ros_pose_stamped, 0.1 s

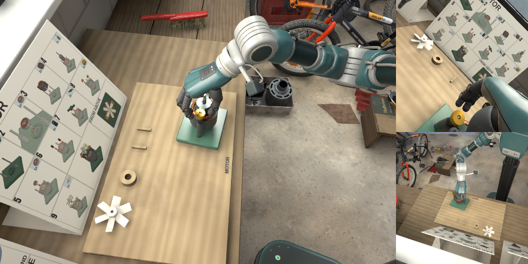R 514 -154 137, 0 1 -100, 89 46 0, 34, tips 15 22 124, 24 71 126, 6 71 125, -10 40 66, -21 39 59. Camera 365 280 721, 19 -53 -83, -93 -37 3
pose: {position: {x: 0.5144, y: -0.1536, z: 0.1372}, orientation: {x: -0.518, y: -0.855, z: -0.002, w: 0.003}}
gripper: {position: 0.0343}
thumb: {thumb_x: 0.0153, thumb_y: 0.0219, thumb_z: 0.1244}
index: {index_x: 0.0236, index_y: 0.0712, index_z: 0.1257}
middle: {middle_x: 0.0060, middle_y: 0.0713, middle_z: 0.1252}
ring: {ring_x: -0.0097, ring_y: 0.0400, ring_z: 0.0658}
little: {little_x: -0.0212, little_y: 0.0389, little_z: 0.0595}

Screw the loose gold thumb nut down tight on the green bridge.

pose: {position: {x: 0.5135, y: -0.1537, z: 0.1356}, orientation: {x: -0.518, y: -0.855, z: -0.002, w: 0.003}}
gripper: {position: 0.0276}
thumb: {thumb_x: 0.0153, thumb_y: 0.0269, thumb_z: 0.1244}
index: {index_x: 0.0236, index_y: 0.0652, index_z: 0.1257}
middle: {middle_x: 0.0060, middle_y: 0.0663, middle_z: 0.1251}
ring: {ring_x: -0.0098, ring_y: 0.0402, ring_z: 0.0651}
little: {little_x: -0.0210, little_y: 0.0388, little_z: 0.0595}
